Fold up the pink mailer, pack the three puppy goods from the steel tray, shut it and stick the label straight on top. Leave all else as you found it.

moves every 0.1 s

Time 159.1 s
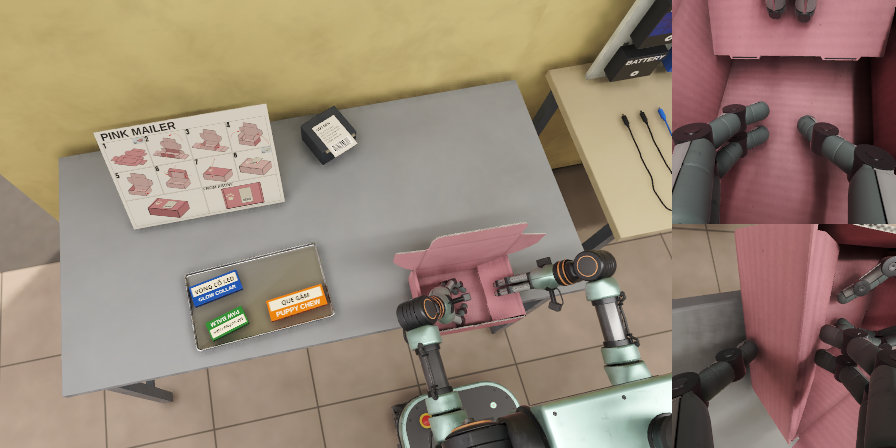C567 R613833345442581499421443478049t500469645i512536646m488533646e662790267 L583836338560573533527519406024t500521645i512480646m488479646e566790241

R503506496492500497500m500495500 L489454492t500502500
R504504497493500498500t500504500i500495500m500493500 L487452490
R503503498494500498500t500505499i500495499 L487456490t500503500i500497500m500497500
R502502500496500498500t500506499i500494499m500492499 L489468493
R503501500498500498500t500507499i500494499m500491499 L492480498499501499500t500503500i500496500m500496500
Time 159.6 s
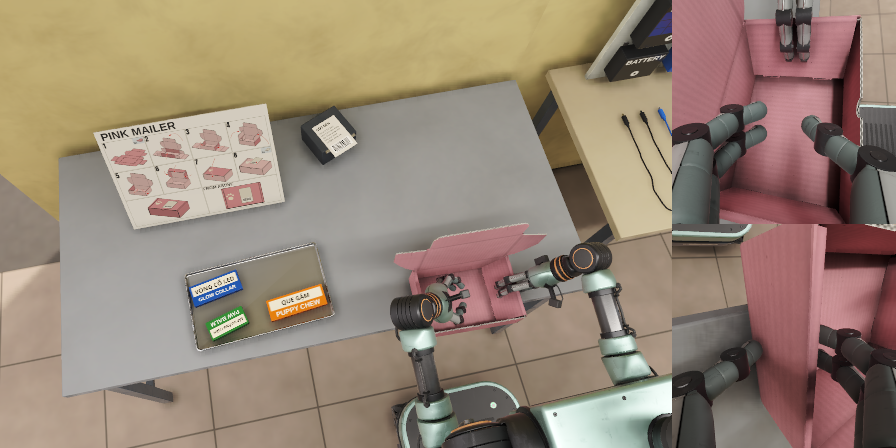C567 R614835344445583490419444484041t500473645i512531646m488530646e663790272 L577815334560573533527520406030t500524646i512477647m488477647e559791239

R512500502499500493500t500507498i500494499m500490498 L495489500498502499500t500503500i500496500m500497500
R522499505499499487500t500508498i500493499m500490498 L495490500498502499500t500504500i500496500m500496500
R527499506500499484500t500508498i500493499m500489498 L495489500498501499500t500504500i500496500m500496500
R528500506502500483500t500507498i500493499m500490498 L494489500498501500500t500503500i500497500
R528500505503500484500t500507498i500493499m500489498 L494489499498501500500t500504500i500496500m500495500
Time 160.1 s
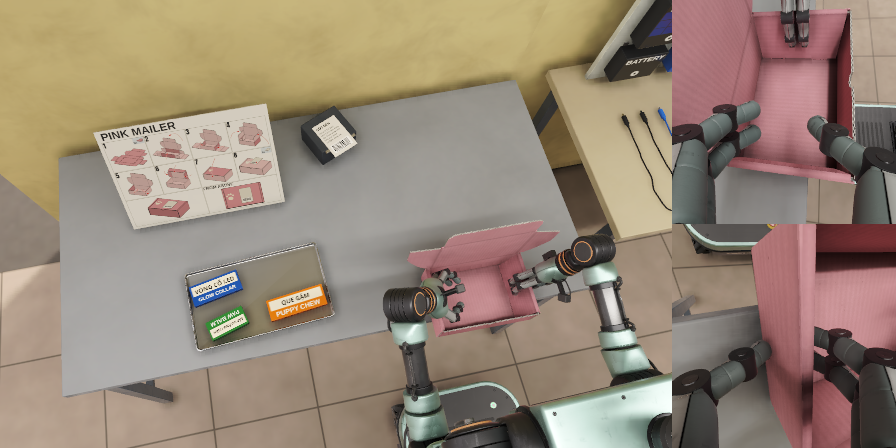C567 R625835346463592489409462484024t500482643i512523645m488522645e662790275 L574809334562573529525516405040t500529646i512472647m488472647e552791243

R528499505504499484500t500507498i500493499m500490498 L494489499498501499500
R529500505503499483500t500507498i500494499 L495490500498502499500t500505500i500495500m500495500
R528500506503499483500t500506499i500496500m500493499 L495491500t500504500
R528501506503500484500t500504500i500499500m500495500 L497494500499501500500
R528502505503500485500t500506499i500499500 L500497499
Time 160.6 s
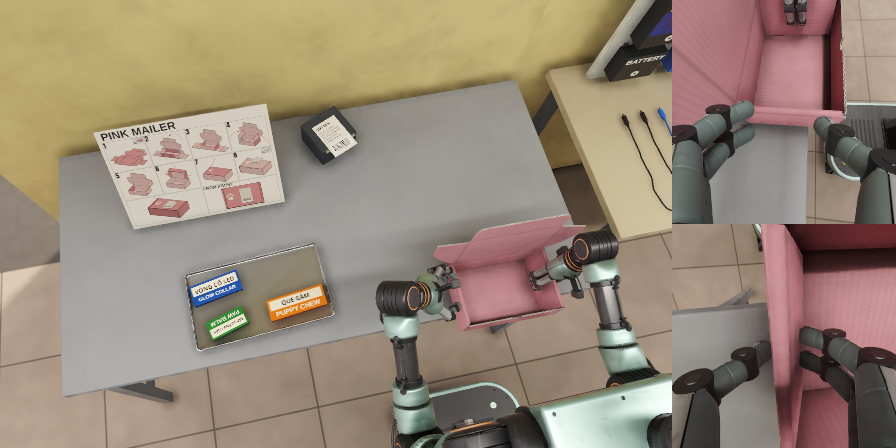C567 R640835349491600495402491481020t500482644i512520645m488519645e660790275 L571805334563574525523513404051t500535646i512467647m488467647e546790247

R520502503502500490500t500513495i500493498m500489498
R511502501t500514494i500492498m500488497
R505502500t500516493i500489497m500486496
R504502500500500499500t500517493m500486496
R505501500t500518492i500489497m500485496
